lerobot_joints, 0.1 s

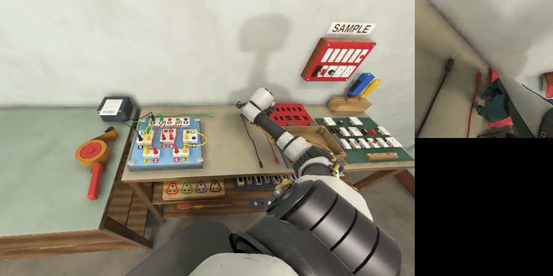R joints 7 57 83 14 -79 44, 373 -688 19, -33 -24 -91, 60 -80 -1, 6, tips 15 32 124, 15 62 125, 6 44 74, -10 40 66, -21 39 60. Torso joints 284. Base. Head -38 46. Camera 95 -56 578, 48 -42 -77, -61 -79 5
{"j1.pos": 7.0, "j2.pos": 56.8, "j3.pos": 82.6, "j4.pos": 14.3, "j5.pos": -78.9, "j6.pos": 44.0, "grip.pos": 6, "thumb_x.pos": 15.0, "thumb_y.pos": 32.1, "thumb_z.pos": 124.1, "index_x.pos": 15.4, "index_y.pos": 61.8, "index_z.pos": 125.1, "middle_x.pos": 6.1, "middle_y.pos": 43.8, "middle_z.pos": 74.2, "ring_x.pos": -9.9, "ring_y.pos": 40.2, "ring_z.pos": 65.9, "little_x.pos": -20.9, "little_y.pos": 38.7, "little_z.pos": 59.5, "t1.pos": 284.1, "forward.pos": 0.0, "left.pos": 0.0, "turn_left.pos": 0.0, "pan.pos": -37.9, "tilt.pos": 46.2}

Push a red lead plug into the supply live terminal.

{"j1.pos": 7.6, "j2.pos": 55.6, "j3.pos": 82.1, "j4.pos": 13.1, "j5.pos": -78.9, "j6.pos": 43.6, "grip.pos": 6, "thumb_x.pos": 14.9, "thumb_y.pos": 32.3, "thumb_z.pos": 124.1, "index_x.pos": 15.0, "index_y.pos": 62.3, "index_z.pos": 125.1, "middle_x.pos": 6.0, "middle_y.pos": 43.8, "middle_z.pos": 74.3, "ring_x.pos": -10.0, "ring_y.pos": 40.2, "ring_z.pos": 65.9, "little_x.pos": -20.6, "little_y.pos": 38.8, "little_z.pos": 59.7, "t1.pos": 284.1, "forward.pos": 0.0, "left.pos": 0.0, "turn_left.pos": 0.0, "pan.pos": -37.9, "tilt.pos": 46.2}
